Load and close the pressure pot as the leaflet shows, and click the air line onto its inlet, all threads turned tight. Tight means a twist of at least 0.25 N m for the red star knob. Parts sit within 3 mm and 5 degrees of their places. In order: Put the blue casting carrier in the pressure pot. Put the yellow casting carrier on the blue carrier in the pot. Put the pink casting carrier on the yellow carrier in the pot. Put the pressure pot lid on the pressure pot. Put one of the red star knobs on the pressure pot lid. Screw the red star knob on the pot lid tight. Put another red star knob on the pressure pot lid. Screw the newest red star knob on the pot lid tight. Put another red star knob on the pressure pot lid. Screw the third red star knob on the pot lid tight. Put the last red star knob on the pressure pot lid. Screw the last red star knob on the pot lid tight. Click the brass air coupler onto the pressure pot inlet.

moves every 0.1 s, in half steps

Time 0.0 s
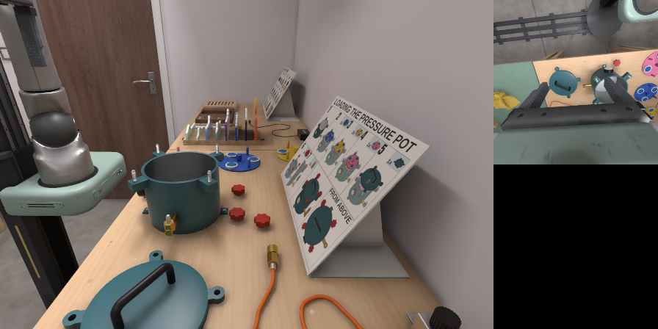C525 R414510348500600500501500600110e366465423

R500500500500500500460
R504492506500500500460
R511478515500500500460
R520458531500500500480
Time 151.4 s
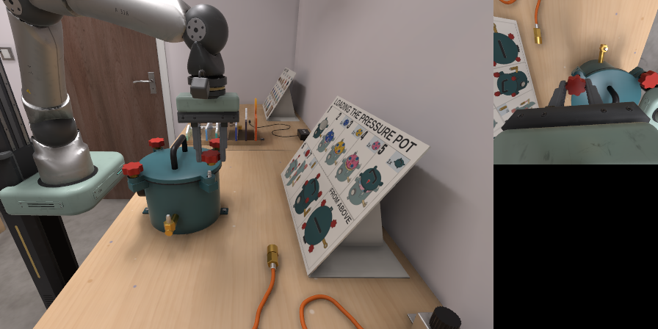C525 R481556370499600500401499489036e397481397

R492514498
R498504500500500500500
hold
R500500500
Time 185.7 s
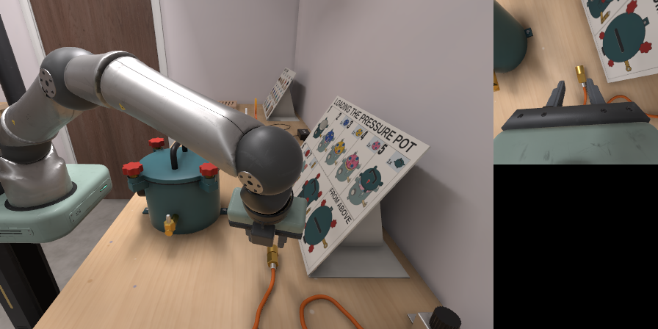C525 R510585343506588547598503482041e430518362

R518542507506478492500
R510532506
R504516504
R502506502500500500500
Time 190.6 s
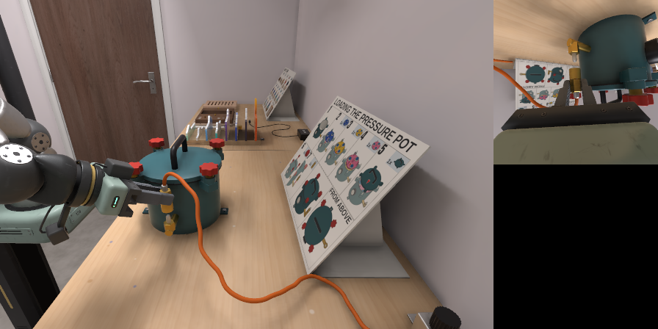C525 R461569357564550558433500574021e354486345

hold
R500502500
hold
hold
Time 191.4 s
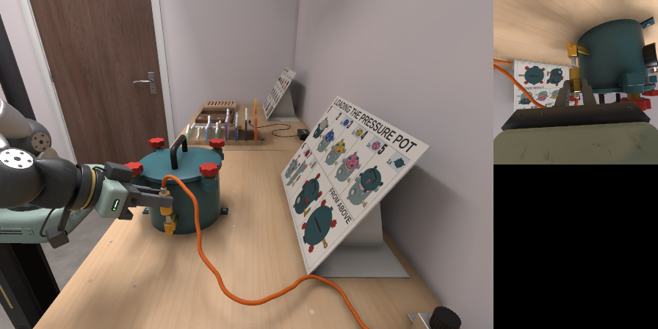C525 R461570357564550559432501573021e354487344

R500508500498492500500
R500510500
R500510500
R500510500
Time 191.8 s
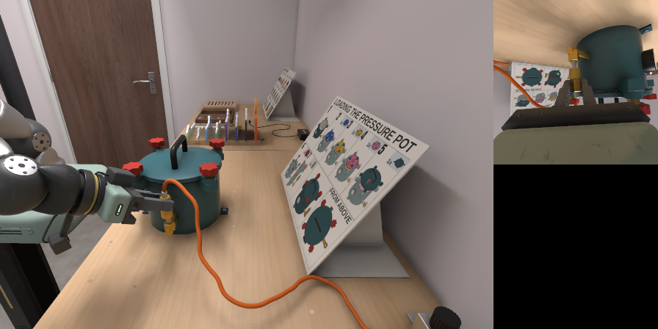C525 R461572357562551560430501571021e355489342

R500512500
R500512500
R498512500
R498514500
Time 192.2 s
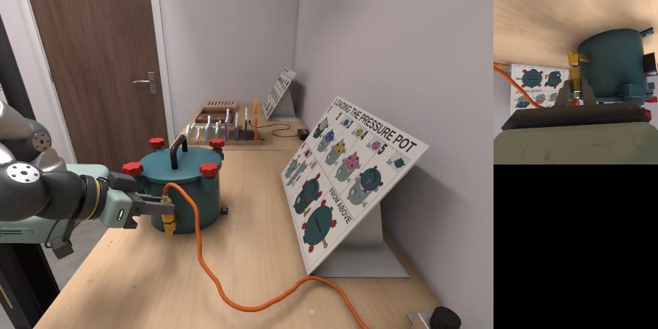C525 R461575357562550560430501571021e355490340

R498514500
R498518500
R500520500
R500520500
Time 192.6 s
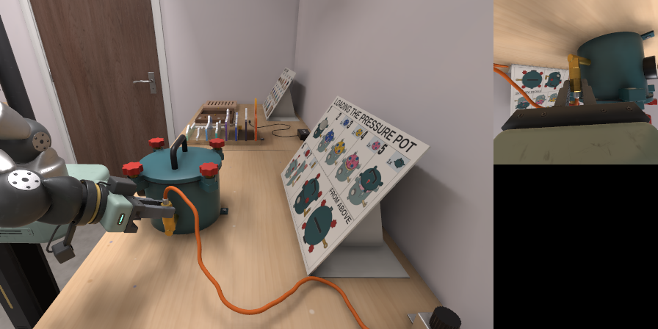C525 R461576357562550560430501571021e355492339

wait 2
R500510500
R500506500
R498502500
R498498500
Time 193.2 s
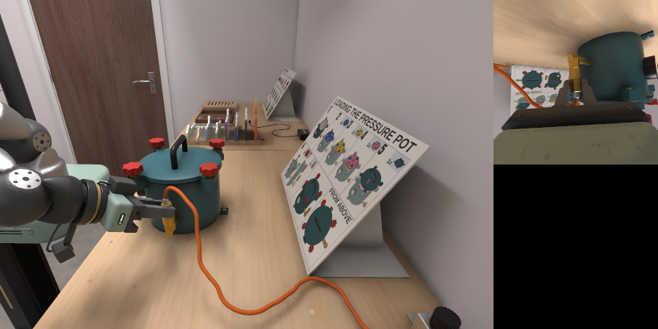C525 R461576357562550560430501571021e355492339

R498494500
R498490500
hold
hold
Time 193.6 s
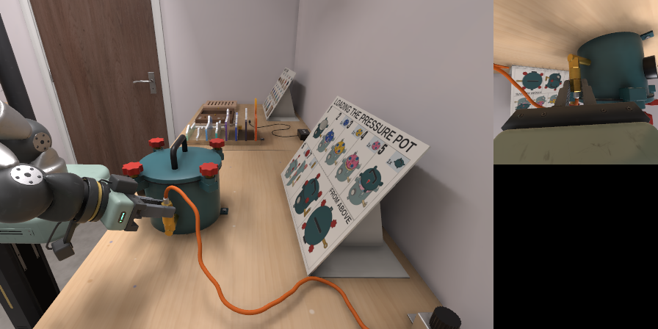C525 R461576357562552560430501572021e356491340

hold
R498494500
R498498500502498498521
hold
R498502498
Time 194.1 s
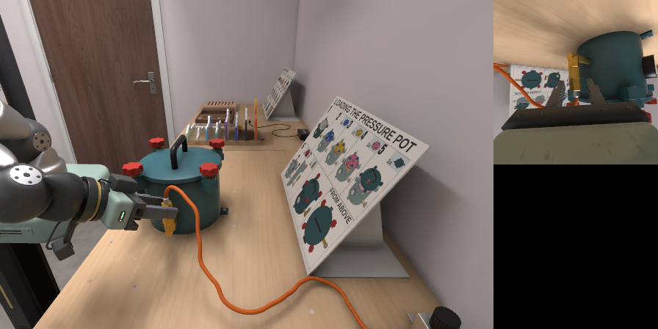C525 R461576357561551560429501571042e356491340

hold
R498500498
R489492488
R477482477
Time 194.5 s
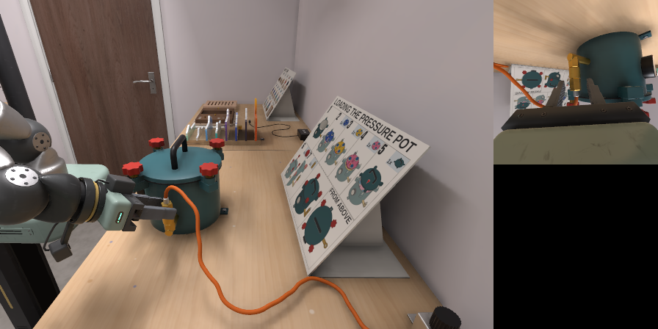C525 R460575356561551560430501571042e355491340

R466470468
R462462462
R460454460
R462446464
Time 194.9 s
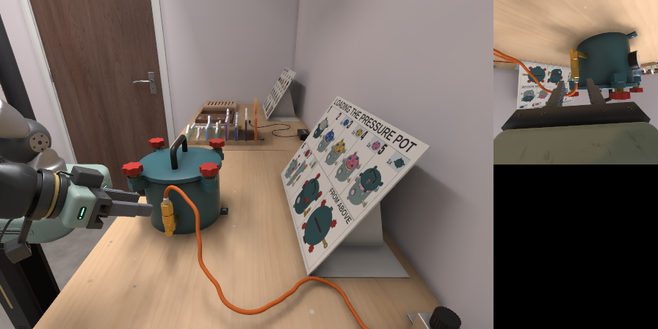C525 R452567348562551560430501571042e349486346

R466434466
R470426469
R477438477
R485458487
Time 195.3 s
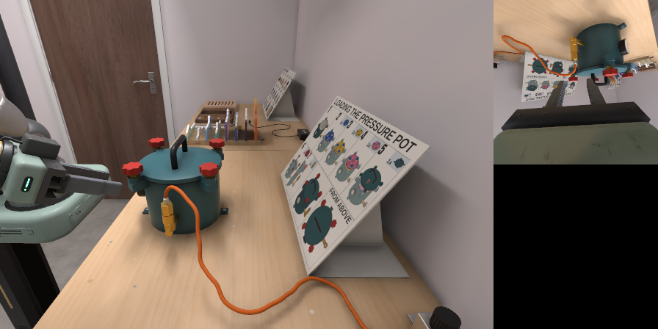C525 R445552341562551560430501571042e345480354

R494480494
R498494498500500500500
hold
hold
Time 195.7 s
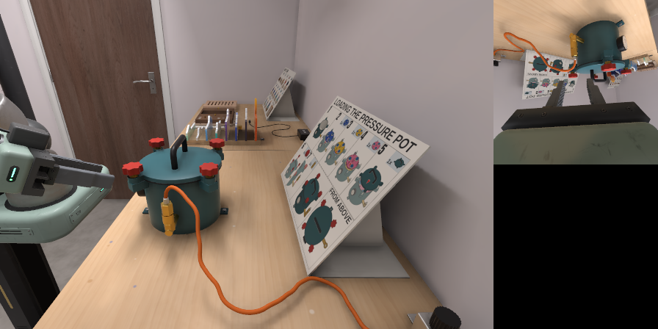C525 R444549340561551560430501571042e345479356

hold
hold
hold
hold
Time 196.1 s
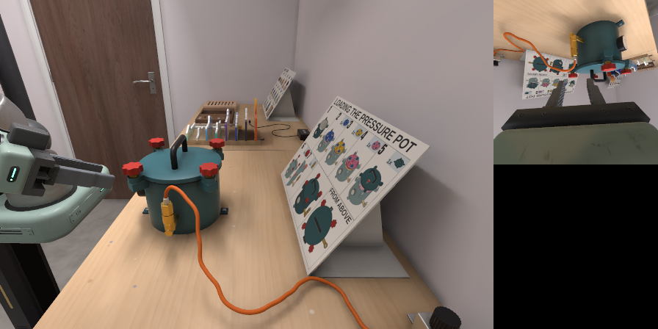C525 R444549340561551560430501571042e345479356

hold
hold
hold
hold
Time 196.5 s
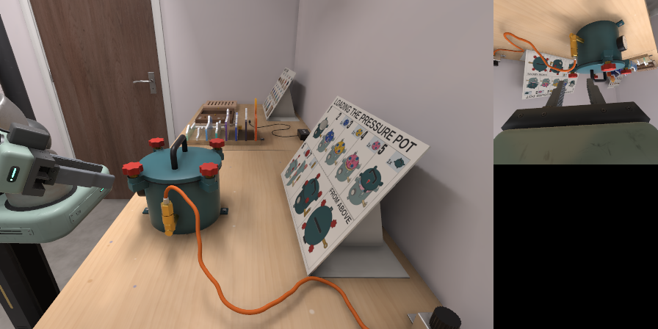C525 R444549340561551560430501571042e345479356

done
